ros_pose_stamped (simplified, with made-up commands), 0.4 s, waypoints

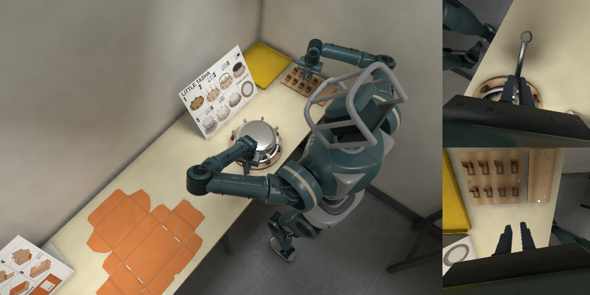R 458 -356 163, 0 0 -100, -94 -35 0, 18. L 314 183 100, -1 1 -100, 85 52 0, 12. Base. Camera -118 596 1381, 40 -27 -88, -64 -76 -6
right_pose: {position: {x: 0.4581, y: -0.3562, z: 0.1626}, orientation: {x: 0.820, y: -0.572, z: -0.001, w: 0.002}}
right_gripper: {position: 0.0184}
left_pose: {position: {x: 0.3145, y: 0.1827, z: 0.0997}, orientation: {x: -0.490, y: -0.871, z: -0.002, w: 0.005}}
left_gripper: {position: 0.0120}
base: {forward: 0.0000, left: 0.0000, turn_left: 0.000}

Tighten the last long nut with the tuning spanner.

right_pose: {position: {x: 0.4584, y: -0.3562, z: 0.1625}, orientation: {x: 0.820, y: -0.572, z: -0.001, w: 0.002}}
left_pose: {position: {x: 0.3245, y: 0.1874, z: 0.0997}, orientation: {x: -0.571, y: -0.821, z: -0.005, w: 0.003}}
left_gripper: {position: 0.0000}
base: {forward: 0.0000, left: 0.0001, turn_left: 0.000}
